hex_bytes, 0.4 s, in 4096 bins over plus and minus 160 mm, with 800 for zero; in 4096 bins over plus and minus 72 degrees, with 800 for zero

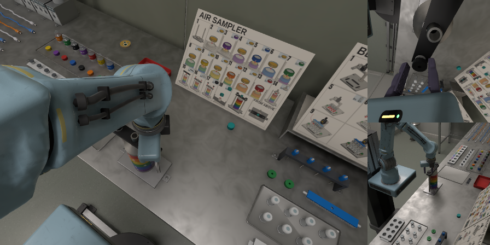R -59 452 218, 0 100 0, -6 0 100, 41. Base. Camera 664, 3 86 52, 100 -4 0

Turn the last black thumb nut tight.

8977B98048037FD2E16E0800800800
